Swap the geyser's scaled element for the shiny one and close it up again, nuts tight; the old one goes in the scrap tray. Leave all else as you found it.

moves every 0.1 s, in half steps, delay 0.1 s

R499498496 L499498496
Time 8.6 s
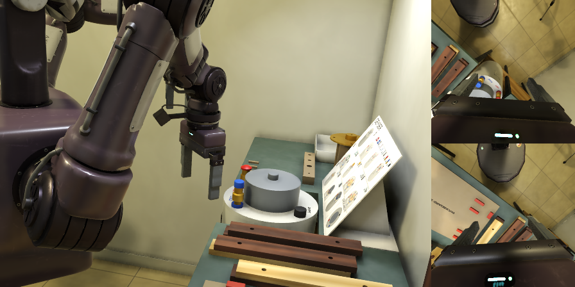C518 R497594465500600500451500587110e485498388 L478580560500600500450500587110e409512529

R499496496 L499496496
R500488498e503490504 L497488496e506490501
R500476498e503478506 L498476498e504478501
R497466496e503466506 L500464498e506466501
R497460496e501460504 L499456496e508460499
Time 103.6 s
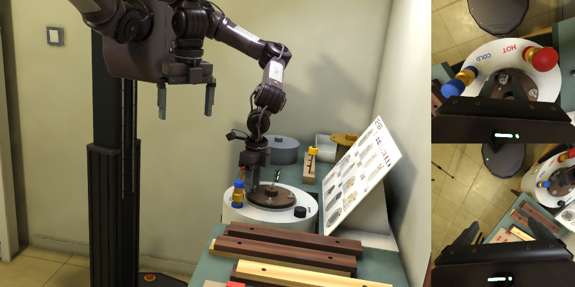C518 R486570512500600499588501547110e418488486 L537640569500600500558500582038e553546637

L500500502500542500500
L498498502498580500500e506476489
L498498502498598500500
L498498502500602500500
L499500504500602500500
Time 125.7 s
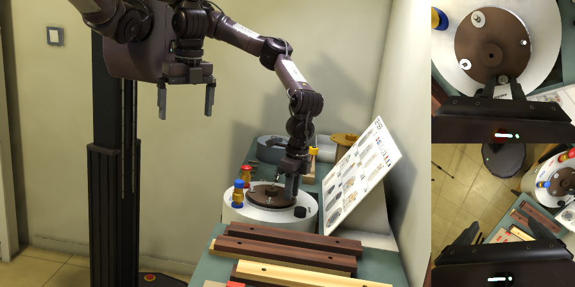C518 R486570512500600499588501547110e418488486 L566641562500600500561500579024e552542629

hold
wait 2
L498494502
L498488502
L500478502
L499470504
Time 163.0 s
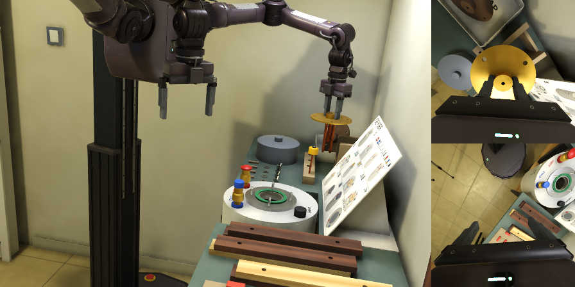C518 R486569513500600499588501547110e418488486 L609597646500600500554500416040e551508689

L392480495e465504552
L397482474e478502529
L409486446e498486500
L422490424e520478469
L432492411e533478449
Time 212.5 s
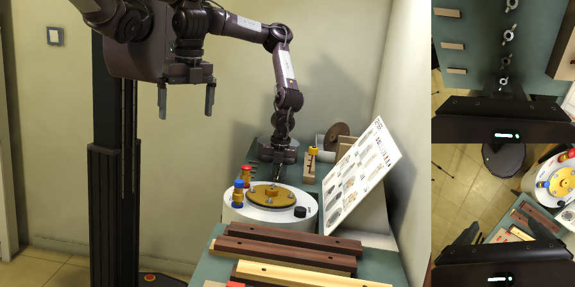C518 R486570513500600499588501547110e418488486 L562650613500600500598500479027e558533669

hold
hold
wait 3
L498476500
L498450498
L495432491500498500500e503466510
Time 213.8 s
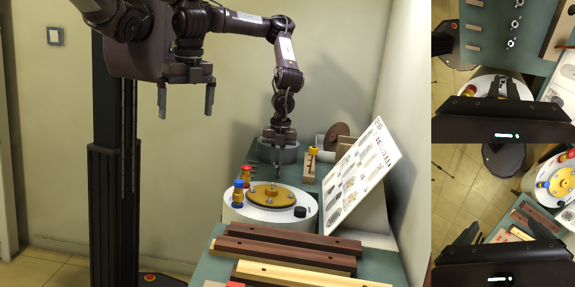C518 R486569513500600499588501547110e418488486 L559632602500600500600500492015e559525666

L481494426500474500500
L485498438500478500500
L491508453500482500500
L493516469498488498500
L496520486498494498500
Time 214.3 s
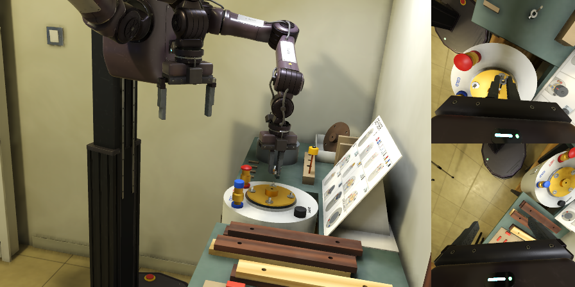C518 R486570512500600499588501547110e418488486 L555631583500600501599500516015e560529649

L498522498
L500514502
hold
hold
hold
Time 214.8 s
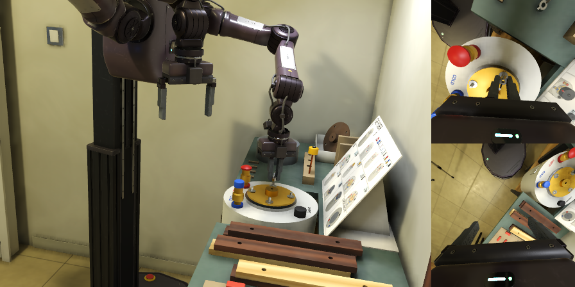C518 R486570512500600499588501547110e418488486 L555635581500600500598500519015e559532647

L499502504
L499506504
L498510502e499500490
L500510502
L500512502
L500516502
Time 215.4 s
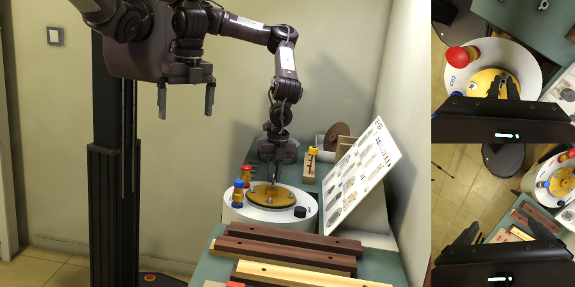C518 R486569512500600499588501547110e418488486 L554637581500600500598500519015e559532646

L500518502
hold
hold
L500508502
L500498502
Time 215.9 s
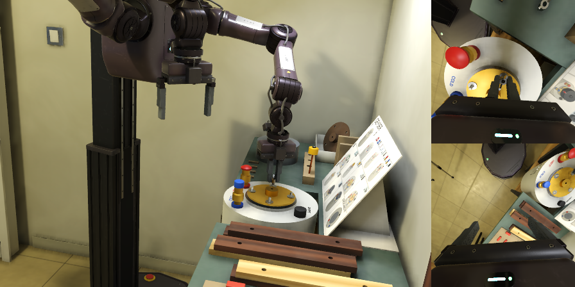C518 R486569513500600499588501547110e419488486 L554637581500600500598500518015e559532646

hold
L498498502
L497498505500500500500
L499500504
hold
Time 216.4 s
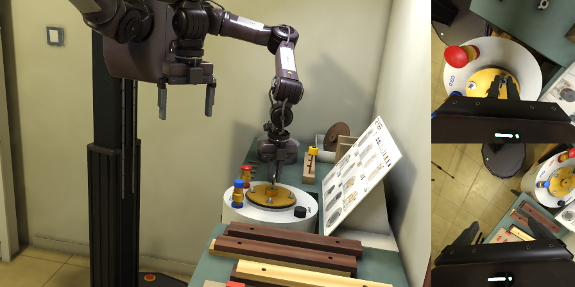C518 R486570512500600499588501547110e418488486 L555637581500600500598500519015e559532646

L499500504
L496500503
hold
hold
L496500501
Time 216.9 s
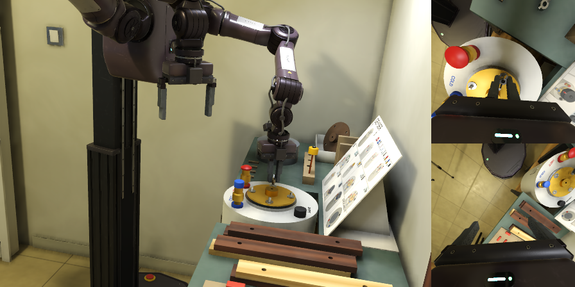C518 R486570512500600499588501547110e418488486 L555637581500600500598500519015e559532646

L498500500
hold
L500500502
hold
L501500504
hold
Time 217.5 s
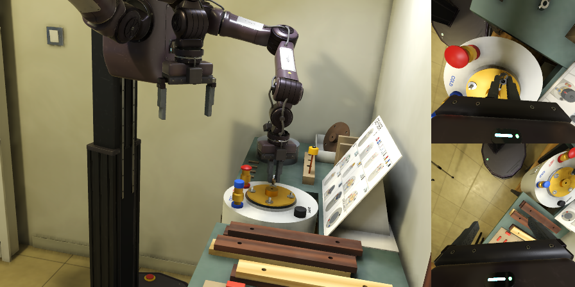C518 R486570512500600499588501547110e418488486 L555637581500600500598500519015e559532646

L499498504
hold
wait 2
L498502502
hold
hold
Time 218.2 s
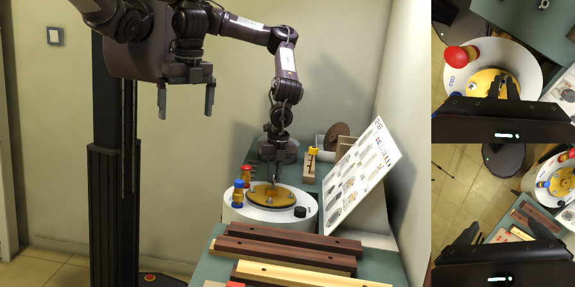C518 R486570512500600499588501547110e418488486 L555637581500600500598500519015e559532646

L498500502
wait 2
L499504504
L499508504
L499506504
hold
L497500505
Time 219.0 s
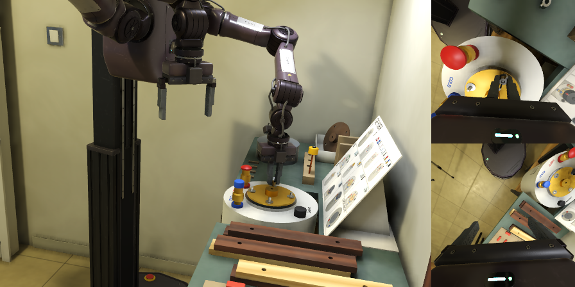C518 R486570512500600499588501547110e418488486 L555639581500600500598500519015e559533645

hold
L497500505500508500500
L497500505500546500500
L497500505500578500523e502478484
L497500505500558500500
L497500505500522500500
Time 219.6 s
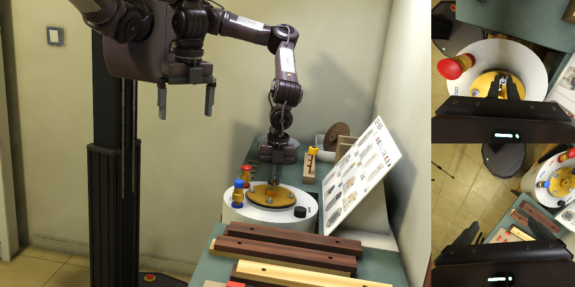C518 R486569512500600499588501547110e418488486 L555639581500600500599500488015e559531644

L497500505500506500500
hold
hold
hold
hold
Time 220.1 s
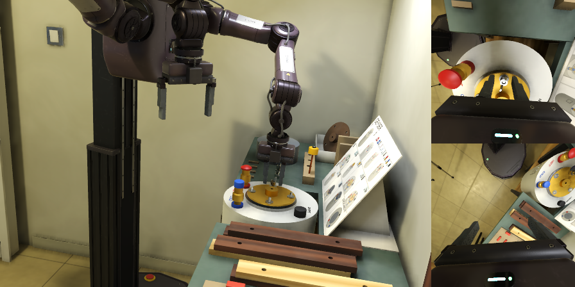C518 R486570512500600499588501547110e418488486 L554639581500600500597500478038e559530644

hold
L498498502500498500500
L501498504
L514498516
L530498528
L538498523
L538498509
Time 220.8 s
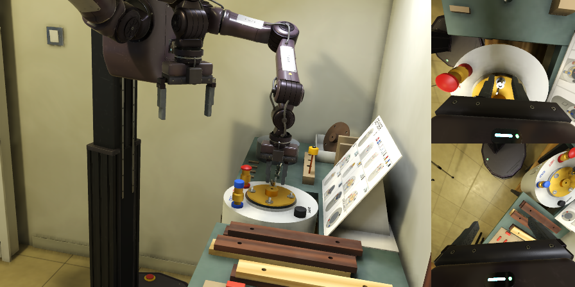C518 R486570512500600499588501547110e418488486 L558639584500600500598500479038e559529646

L531498489
L522498471
L508498458
L494500456
L478500463
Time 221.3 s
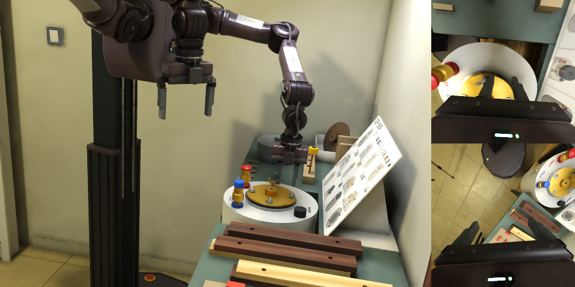C518 R486569513500600499588501547110e418488486 L565639580500600501598501478038e559530642

L466500477
L461498498e499498492
L464498515
L472498532
L487500546
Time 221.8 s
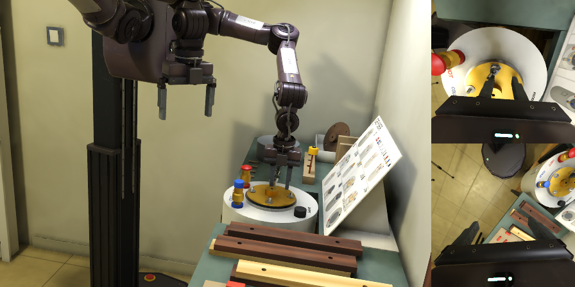C518 R486570512500600499588501547110e418488486 L558639575500600500598500478037e558530638

L505500548
L521500545
L532500528
L536500509
L533498487
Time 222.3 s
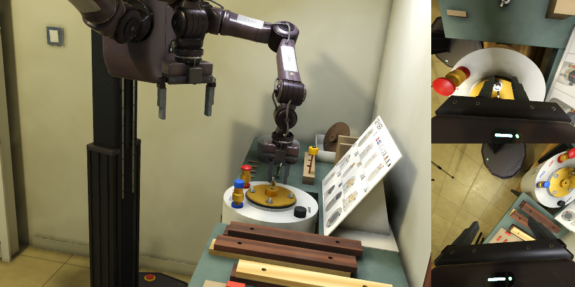C518 R486569513500600499588501547110e418488486 L560639585500600500598500479038e560529647

L526498470
L510498458
L494498456
L478498463e492502461
L466500477
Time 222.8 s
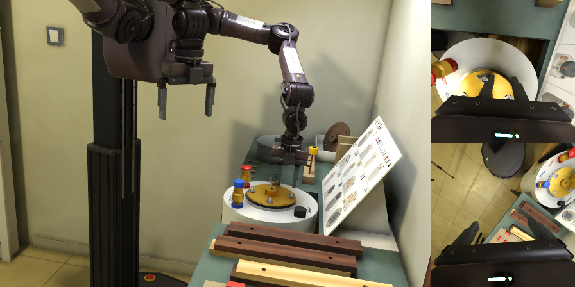C518 R486570513500600499588501547110e418488486 L564639577500600501598500478038e558530640

L461498496
L464498513
L473500534
L487500546
L505500548
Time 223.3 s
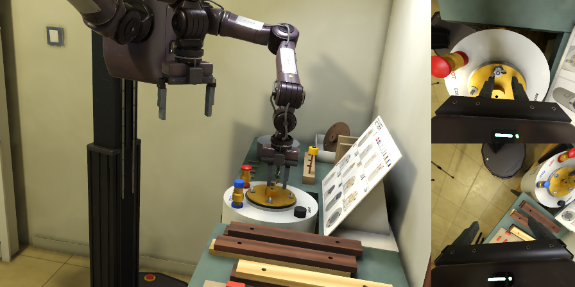C518 R486570512500600499588501547110e418488486 L556639576500600500598500478037e558531640

L519500546
L533500530
L538498509
L533498487
L526498470
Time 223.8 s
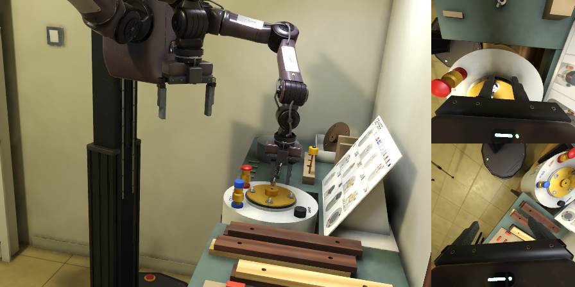C518 R486569513500600499588501547110e418488486 L562639585500600500598500478038e560530647

L510498460e492502459
L494498456e490502457
L478498461e491504463
L464500475e494504473
L461500498e499502492
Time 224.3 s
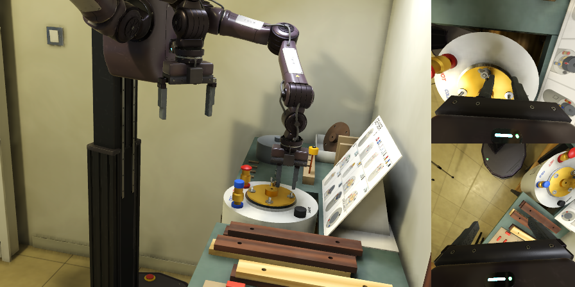C518 R486570512500600499588501547110e419488486 L563639575500600500598500479038e558530638

L464498515e502504512
L472498532
L487500546
L503502550
L519502546
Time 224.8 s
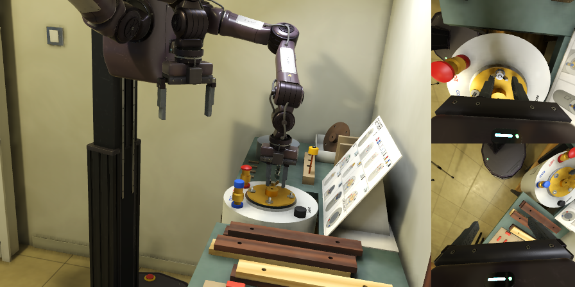C518 R486570512500600499588501547110e418488486 L556639579500600500598500479037e559530642

L532500528
L538498509
L533498489
L524498472
L510498460
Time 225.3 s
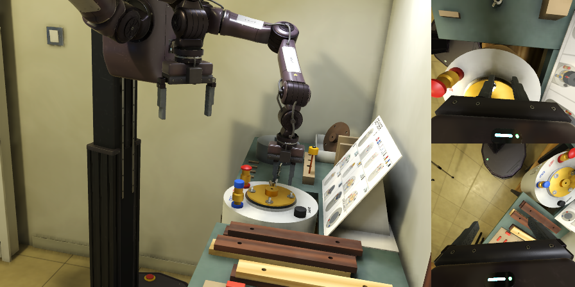C518 R486569513500600499588501547110e418488486 L563640584500600500598500478038e559530646

L496498456
L478498461e491502465
L464498475e494498473
L461498496e497502496
L464500515e502504512
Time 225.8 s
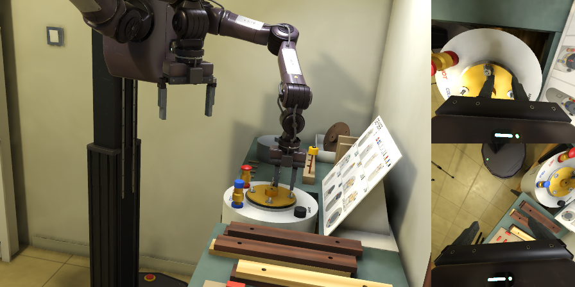C518 R486570512500600499588501547110e418488486 L561640574500600500598500478037e558530637

L472500532
L484500543
L488498532
L490500518
hold
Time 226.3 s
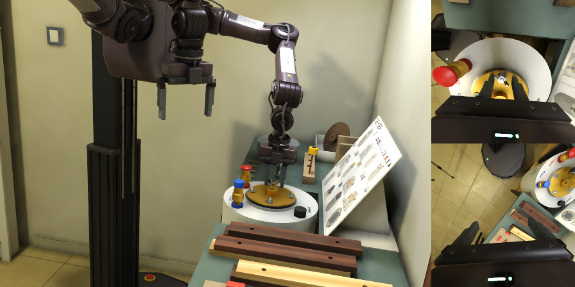C518 R486570512500600499588501547110e418488486 L555640580500600500598500478038e559530643

hold
L500498502500500500462
hold
hold
hold
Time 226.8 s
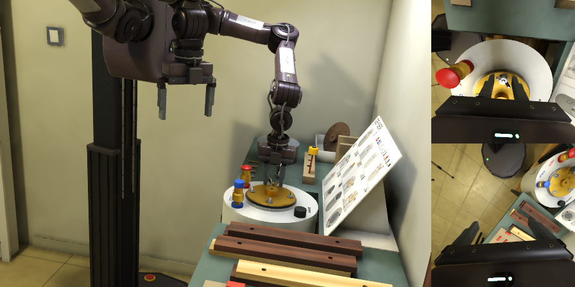C518 R486570512500600499588501547110e418488486 L555640580500600500598500479038e559530643

hold
hold
hold
hold
L498500500500504500500
L498500500500530500500
